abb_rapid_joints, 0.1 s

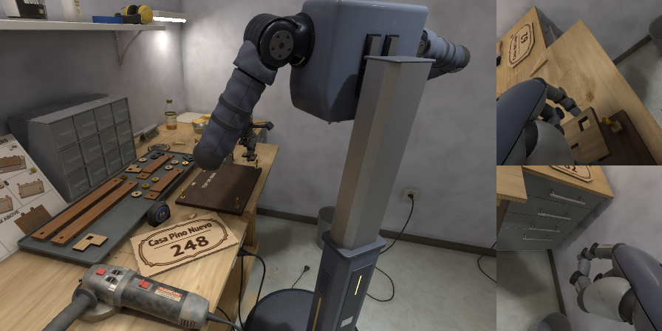R joints 17 83 -50 105 56 -26 25, 453 -426 163, 0 0 -100, 98 20 0, 0, tips 33 78 94, 29 109 122, 5 40 64, -10 38 59, -22 37 54. L joints 7 27 -38 109 23 -60 5, 431 85 90, 0 0 -100, -78 62 0, 40, tips 16 -9 124, 15 -82 125, 6 -45 62, -10 -42 56, -22 -42 51. Torso joints 940. Base. Camera -555 573 586, 81 -39 -45, -42 -91 4
T_ROB_R: MoveAbsJ [17.2,83.3,-49.7,105.4,56.3,-25.6,25.3], vmax, fine, tool0;
T_ROB_R: g_MoveTo 0.0;
T_ROB_R: Set_thumb [33.0,77.7,94.1];
T_ROB_R: Set_index [28.6,109.3,121.8];
T_ROB_R: Set_middle [5.5,40.5,64.2];
T_ROB_R: Set_ring [-10.0,37.6,58.8];
T_ROB_R: Set_little [-22.0,37.3,54.5];
T_ROB_L: MoveAbsJ [7.2,27.1,-38.2,109.3,22.9,-60.1,4.8], vmax, fine, tool0;
T_ROB_L: g_MoveTo 39.7;
T_ROB_L: Set_thumb [15.5,-8.9,124.2];
T_ROB_L: Set_index [15.5,-81.9,125.4];
T_ROB_L: Set_middle [6.3,-45.4,62.4];
T_ROB_L: Set_ring [-9.9,-42.0,56.2];
T_ROB_L: Set_little [-21.8,-42.1,50.9];
Set_torso [940.2];
Set_base [0.0,0.0,0.0];

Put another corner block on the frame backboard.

T_ROB_R: MoveAbsJ [17.2,83.3,-49.7,105.4,56.2,-25.7,25.3], vmax, fine, tool0;
T_ROB_R: Set_thumb [33.0,77.9,94.6];
T_ROB_R: Set_index [28.5,109.1,121.7];
T_ROB_R: Set_ring [-10.1,37.9,58.8];
T_ROB_R: Set_little [-21.8,37.8,54.6];
T_ROB_L: MoveAbsJ [5.7,25.0,-39.1,110.4,18.9,-61.2,7.1], vmax, fine, tool0;
T_ROB_L: g_MoveTo 24.2;
T_ROB_L: Set_thumb [16.1,-20.6,123.5];
T_ROB_L: Set_index [16.0,-71.1,124.3];
T_ROB_L: Set_middle [6.3,-44.6,62.9];
T_ROB_L: Set_ring [-10.4,-41.5,56.9];
T_ROB_L: Set_little [-21.5,-42.1,50.7];
